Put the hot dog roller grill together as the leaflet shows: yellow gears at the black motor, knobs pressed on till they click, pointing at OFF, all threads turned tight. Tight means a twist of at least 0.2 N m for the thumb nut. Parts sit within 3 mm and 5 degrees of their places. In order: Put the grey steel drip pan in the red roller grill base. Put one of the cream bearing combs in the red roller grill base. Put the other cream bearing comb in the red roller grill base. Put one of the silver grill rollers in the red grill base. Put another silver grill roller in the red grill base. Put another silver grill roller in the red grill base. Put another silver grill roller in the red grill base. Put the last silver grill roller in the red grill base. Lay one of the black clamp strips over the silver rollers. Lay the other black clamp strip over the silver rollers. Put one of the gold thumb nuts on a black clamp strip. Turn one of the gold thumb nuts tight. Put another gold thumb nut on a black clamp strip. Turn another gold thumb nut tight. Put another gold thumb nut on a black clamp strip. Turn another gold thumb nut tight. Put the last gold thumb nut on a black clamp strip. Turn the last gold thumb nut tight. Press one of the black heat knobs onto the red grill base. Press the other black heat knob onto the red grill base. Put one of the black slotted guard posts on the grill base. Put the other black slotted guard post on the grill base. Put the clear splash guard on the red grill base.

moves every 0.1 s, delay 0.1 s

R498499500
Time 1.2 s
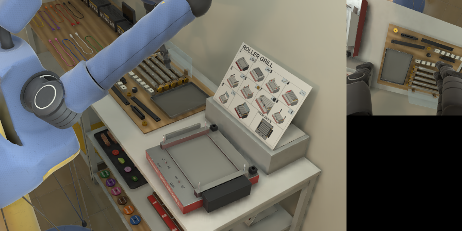C539 R477746659500600500429500570152t500408677i515590678m485590678e512631561

R498497500
R498492500e501495500
R498486500e501488500
R498480500e501483500
R498475500e501482500
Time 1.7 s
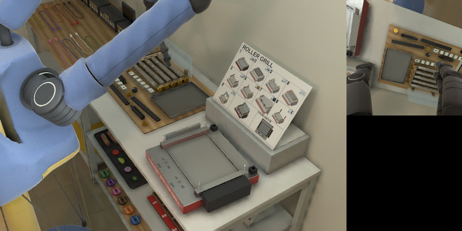C539 R477742659500600500429500570152t500408677i515590678m485590678e512628560

R498473500e501480499
R499477500e501481500
R499479500e501482501
R498479500e501482501
R498478500e501482500
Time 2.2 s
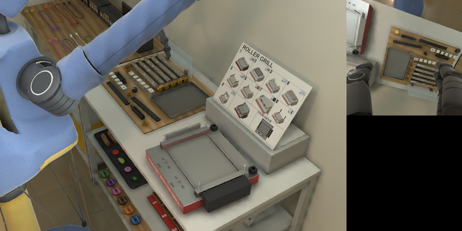C539 R477728659500600500429500570152t500408677i515590678m485590678e512614560

R498480500e502483500
R498479500e502483501
R498479500e502482501
R498478500e501481500
R498479500e501482500
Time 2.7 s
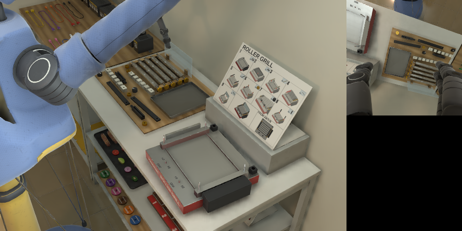C539 R477717659500600500429500570152t500408677i515590678m485590678e512603560

R498479500e501483500
R498480500e501483500
R498480500e502483501
R498483500e503484502
R498488500e503488502
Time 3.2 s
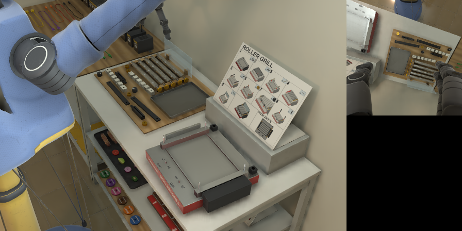C539 R477707659500600500429500570152t500408677i515590678m485590678e512593560

R498494500
hold
hold
hold
hold
hold
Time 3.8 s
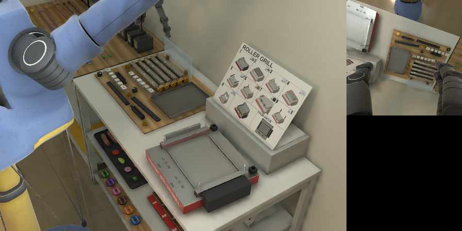C539 R477706659500600500429500570152t500408677i515590678m485590678e513591561

B498505499
B495516496
B491527492
B487537490
B483547488
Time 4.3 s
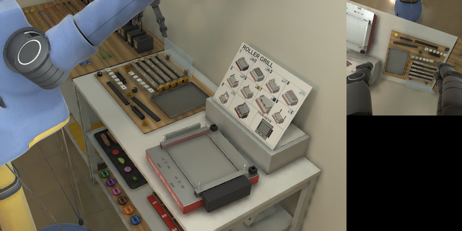C539 R469706662500600500430500572152t500408677i515590678m485590678e502591563

B481554486
B480558484
B480560484
B480560484
B480557485
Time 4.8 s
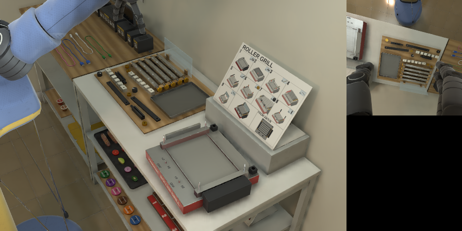C539 R446706669500600500435500576152t500408677i515590678m485590678e474591568

B482552486
B485544488
B488534491
B492523495
B496511497
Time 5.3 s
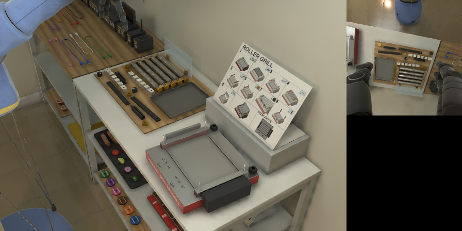C539 R430706675501600500438501578152t500408677i515590678m485590678e455591572

hold
hold
hold
hold
hold
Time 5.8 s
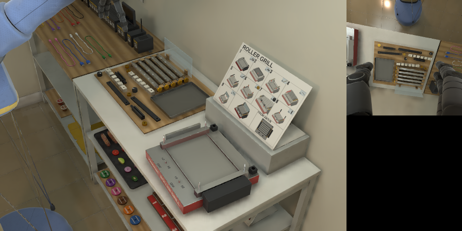C539 R431706675500600500438500578152t500408677i515590678m485590678e454591573

hold
hold
hold
R514505494500501500500
R529511489
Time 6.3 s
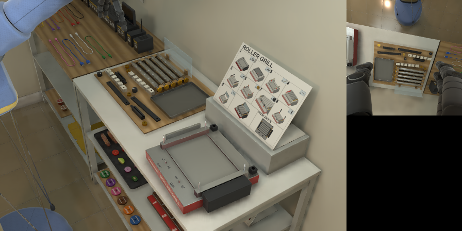C539 R433707674500600500438500579152t500408677i515590678m485590678e455592571

R540517485500502500500
R546519484500503500500e513515480
R549520483e512515480
R548518483501502499500e512516481
R547519482500503499500e512517482
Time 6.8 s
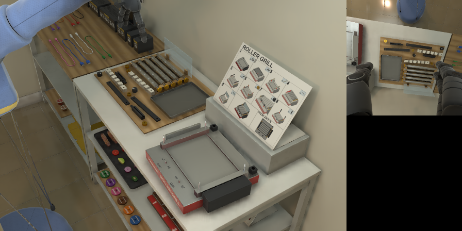C539 R458717665499600500441500581152t500408677i515590678m485590678e462600561

R547519482500503499500e511517485
R545518484500502499500e510517488
R540515486500502499500e508515490
R530512489e506512494
R519507493e504508496
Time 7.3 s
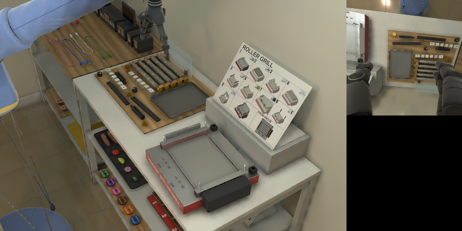C539 R482727657499600500445499583152t500408677i515590678m485590678e466607554

R508502497e502505499
Re501503500
hold
hold
hold
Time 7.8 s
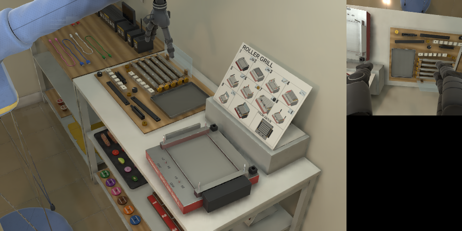C539 R484728656500600500445500583152t500408677i515590678m485590678e466608554

R499499500
hold
R497498501
R496497501
hold
hold
